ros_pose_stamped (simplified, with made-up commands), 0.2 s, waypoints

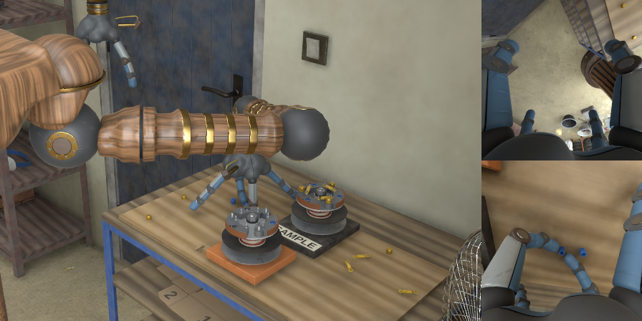R 677 -292 17, 0 0 -100, 71 71 0, 21, tips 0 -20 163, 146 0 158, 0 20 163, -146 0 158. L 665 187 312, 0 0 -100, 0 -100 0, 195, tips 0 110 179, 110 0 179, 0 -110 179, -110 0 179. Camera -689 -1043 900, 79 44 -43, 50 -87 2
right_pose: {position: {x: 0.6775, y: -0.2915, z: 0.0174}, orientation: {x: 0.383, y: 0.924, z: 0.002, w: 0.001}}
right_gripper: {position: 0.0207}
right_thumb: {thumb_x: 0.0000, thumb_y: -0.0202, thumb_z: 0.1628}
right_index: {index_x: 0.1461, index_y: 0.0000, index_z: 0.1576}
right_middle: {middle_x: -0.0001, middle_y: 0.0201, middle_z: 0.1627}
right_ring: {ring_x: -0.1457, ring_y: 0.0000, ring_z: 0.1580}
left_pose: {position: {x: 0.6648, y: 0.1871, z: 0.3122}, orientation: {x: -1.000, y: 0.000, z: 0.001, w: 0.001}}
left_gripper: {position: 0.1954}
left_thumb: {thumb_x: 0.0000, thumb_y: 0.1098, thumb_z: 0.1788}
left_index: {index_x: 0.1098, index_y: 0.0000, index_z: 0.1788}
left_middle: {middle_x: 0.0000, middle_y: -0.1098, middle_z: 0.1788}
left_ring: {ring_x: -0.1098, ring_y: 0.0000, ring_z: 0.1788}

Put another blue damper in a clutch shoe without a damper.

right_pose: {position: {x: 0.6774, y: -0.2923, z: 0.0174}, orientation: {x: 0.383, y: 0.924, z: -0.002, w: 0.003}}
right_gripper: {position: 0.0200}
right_thumb: {thumb_x: 0.0000, thumb_y: -0.0187, thumb_z: 0.1628}
right_index: {index_x: 0.1460, index_y: 0.0000, index_z: 0.1577}
right_middle: {middle_x: -0.0001, middle_y: 0.0188, middle_z: 0.1628}
right_ring: {ring_x: -0.1460, ring_y: 0.0000, ring_z: 0.1577}
left_pose: {position: {x: 0.6646, y: 0.1873, z: 0.3122}, orientation: {x: -1.000, y: 0.000, z: 0.001, w: 0.001}}
